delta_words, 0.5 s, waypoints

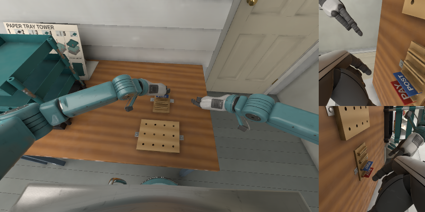R 204 474 346, 5 71 71, -100 0 8, 57, tips 15 -2 124, 15 96 125, 6 44 74. L -4 470 413, 5 70 71, -100 1 6, 58, tips 15 2 124, 15 -96 125, 6 -44 74. Base. Camera 590, 0 83 56, 100 0 0

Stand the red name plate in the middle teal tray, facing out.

R right 5 away 5 tipaway 0 open 1t500500500i500500500m500500500 L right 18 down 71 away 25 cw 1 open 1t500501500i500500500m500500500 B500500500
